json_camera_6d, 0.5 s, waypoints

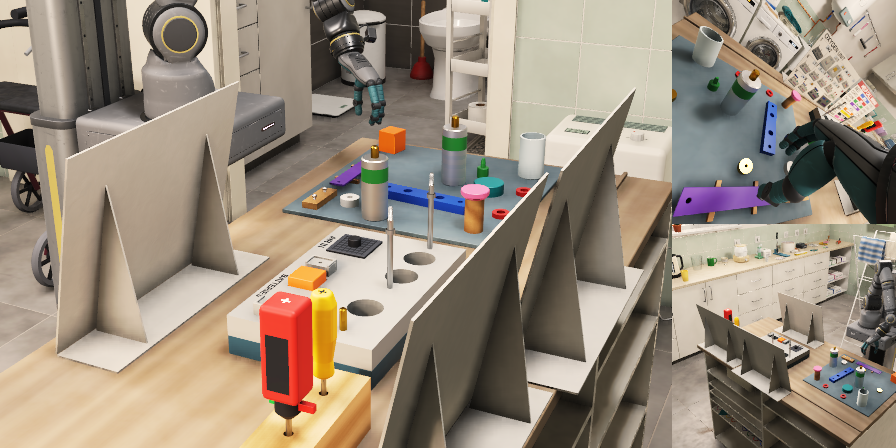R 59 -206 1902, 1 92 39, 48 34 -81, 52, tips 13 7 105, 18 72 106, 4 72 105. Base. Camera 689, -1 -92 -39
{"arm": {"position": [0.059, -0.206, 1.902], "rotation": [0.880, -0.191, 0.436, 0.476, 0.337, -0.813], "gripper": 0.052, "thumb": [0.013, 0.007, 0.105], "index": [0.018, 0.072, 0.106], "middle": [0.004, 0.072, 0.105]}, "base": [0.000, 0.000, 0.000]}

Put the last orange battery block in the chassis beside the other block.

{"arm": {"position": [0.111, -0.224, 2.063], "rotation": [0.638, -0.308, 0.706, 0.770, 0.245, -0.589], "gripper": 0.052, "thumb": [0.013, 0.007, 0.105], "index": [0.018, 0.072, 0.106], "middle": [0.004, 0.072, 0.105]}, "base": [0.000, 0.000, 0.000]}
